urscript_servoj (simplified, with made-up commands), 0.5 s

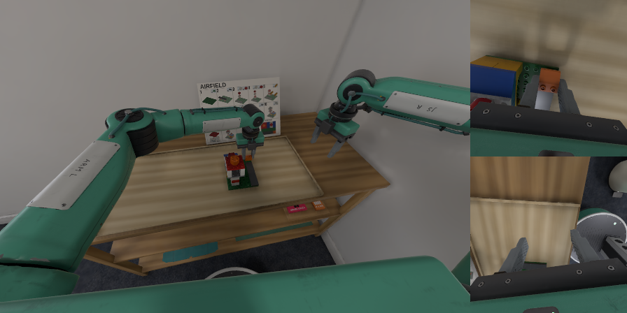R joints 114 66 -110 114 -80 88 -63, 512 -352 191, 0 1 -100, -94 -33 0, 70. L joints 89 -2 -101 66 93 -80 72, 626 -113 47, -1 1 -100, 7 -100 -1, 30. Torso joints 539. Base. Camera 135 -10 570, 68 -6 -73, -9 -100 0
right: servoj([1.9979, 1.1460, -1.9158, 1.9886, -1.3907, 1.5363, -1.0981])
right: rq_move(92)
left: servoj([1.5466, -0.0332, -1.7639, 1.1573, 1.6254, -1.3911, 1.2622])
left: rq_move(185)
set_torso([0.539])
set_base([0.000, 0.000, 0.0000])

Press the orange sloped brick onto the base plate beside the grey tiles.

left: servoj([1.5245, -0.0343, -1.7654, 1.1491, 1.6194, -1.3796, 1.2563])
left: rq_move(209)
set_base([0.000, 0.000, 0.0002])
